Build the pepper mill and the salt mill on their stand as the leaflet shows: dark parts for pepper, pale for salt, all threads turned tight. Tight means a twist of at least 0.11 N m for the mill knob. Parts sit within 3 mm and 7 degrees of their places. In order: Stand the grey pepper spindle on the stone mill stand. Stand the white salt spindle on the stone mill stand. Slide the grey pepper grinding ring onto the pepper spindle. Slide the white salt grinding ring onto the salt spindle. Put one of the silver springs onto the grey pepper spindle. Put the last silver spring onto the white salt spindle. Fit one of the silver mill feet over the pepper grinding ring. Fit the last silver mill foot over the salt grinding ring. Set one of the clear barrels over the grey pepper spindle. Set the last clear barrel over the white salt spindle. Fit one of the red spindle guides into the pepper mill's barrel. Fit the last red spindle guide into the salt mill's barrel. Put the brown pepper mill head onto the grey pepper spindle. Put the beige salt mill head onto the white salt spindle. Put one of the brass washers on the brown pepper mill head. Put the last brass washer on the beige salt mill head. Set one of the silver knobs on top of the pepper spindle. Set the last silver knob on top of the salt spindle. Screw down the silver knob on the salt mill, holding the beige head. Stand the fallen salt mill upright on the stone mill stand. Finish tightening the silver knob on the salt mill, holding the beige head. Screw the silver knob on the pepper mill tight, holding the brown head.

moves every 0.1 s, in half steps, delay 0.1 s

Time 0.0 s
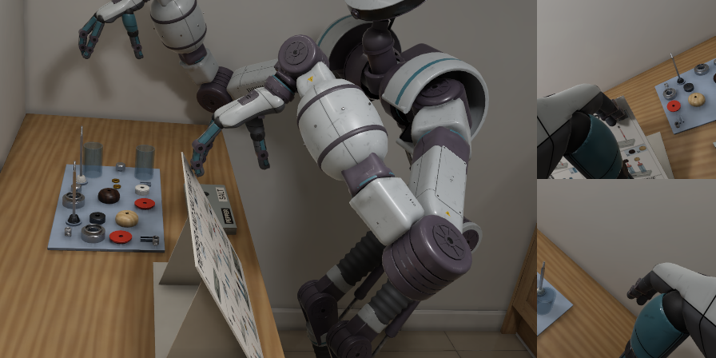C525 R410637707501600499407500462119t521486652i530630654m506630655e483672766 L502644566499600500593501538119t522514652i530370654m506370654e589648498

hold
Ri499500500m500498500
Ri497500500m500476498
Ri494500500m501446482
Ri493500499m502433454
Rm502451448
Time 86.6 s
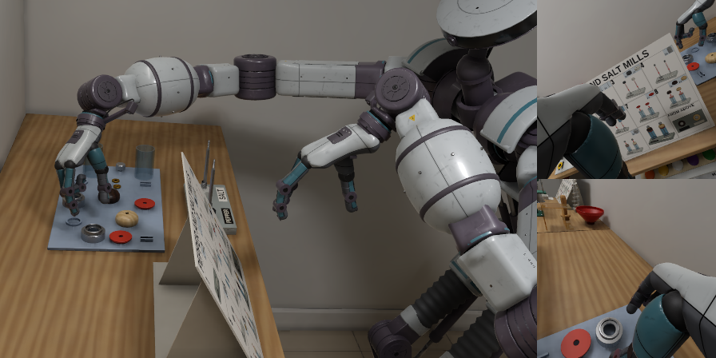C525 R426690585531592478442500418041t522516654i521600655m508555592e509636691 L544644530499600500595501532119t522514652i530370654m506370654e626648457

R513542475
R505540489
R501534498
R500530500
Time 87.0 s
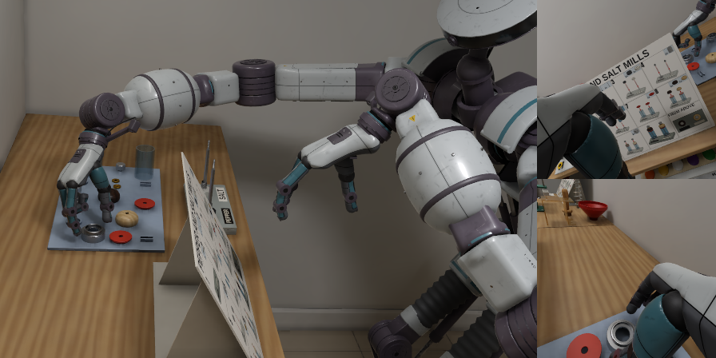C525 R429698579531593478442500418041t522516654i521600655m508555592e509639688 L544644530499600500595501532119t522514652i530370654m506370654e626648457

R500520500
hold
hold
Rt499504500i500498500
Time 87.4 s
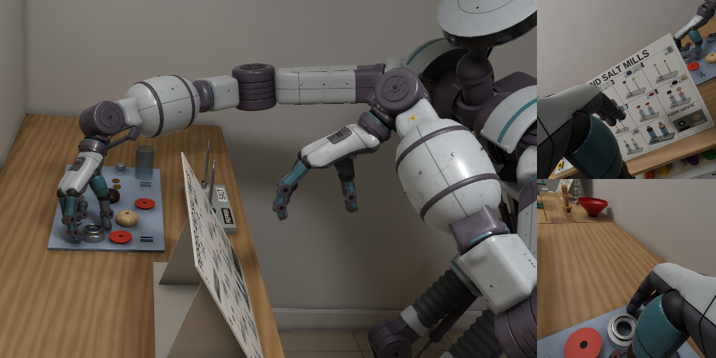C525 R429702579531593478442500418041t522516654i521600655m508555592e509641688 L544644530499600500595501532119t522514652i530370654m506370654e626648457

Rt499508500i500495500
Rt500511500i501491500
Rt500512500i501489500
Rt500511500i501489500
Rt499501499i500496499
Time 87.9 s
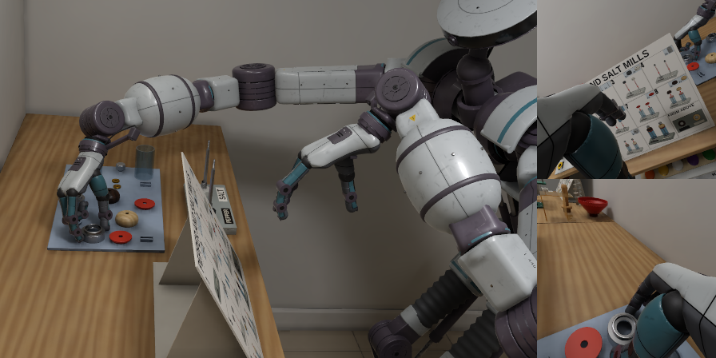C525 R429702579531593478442500418032t522522654i522594655m508554592e509641688 L544644530499600500595501532119t522514652i530370654m506370654e626648457

Rt500506498i501492498m500500498
Rt500512497i501487497m501500496
R500500500t500514497i501486497
R500488500t500516498i502486498m500500496
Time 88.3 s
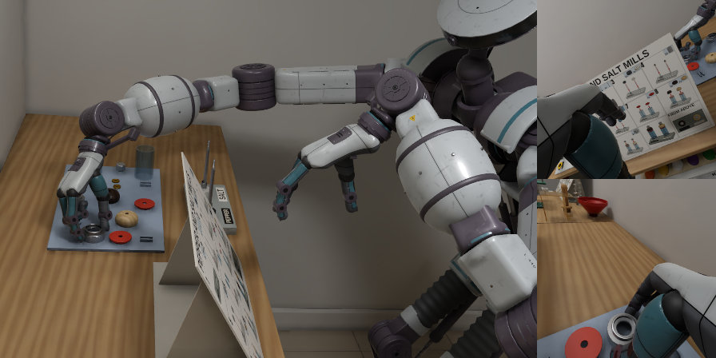C525 R429702579531593478442500418029t522523653i522590655m508555590e509641688 L544644530499600500595501532119t522514652i530370654m506370654e626648457

R500470500m500500496
R504438504t501515498m500500496e497466519
R512416511i502485497m500500496e497452532
R528402521
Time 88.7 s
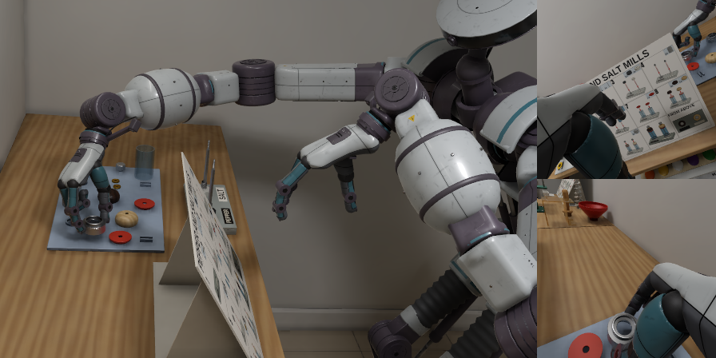C525 R429694579531593478442500419028t521524653i522591655m509555585e509639689 L543644530499600500595501532119t522514652i530370654m506370654e626648457

R545404531500502500500m500500496
R560412546500512500500
R570426556500522500500m500500497e532448615
R580440563501530498500m500501498
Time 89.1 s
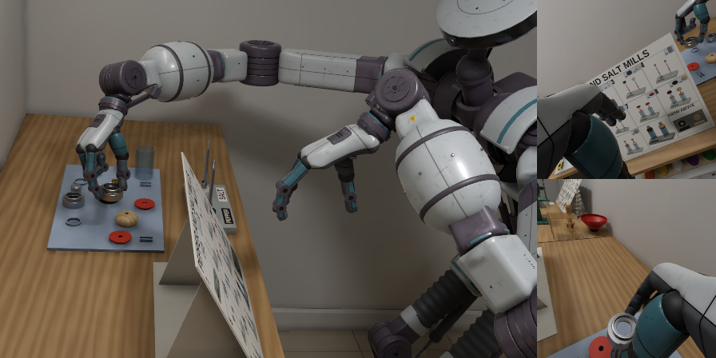C525 R436677585529593477439500420028t521524653i522591655m509555581e511629703 L543644530499600500595501532119t522514652i530370654m506370654e626648457

R587448564499534497500
R590460566499536497500
R590464566498538499500e560464604
R592464566501538498500e564466599
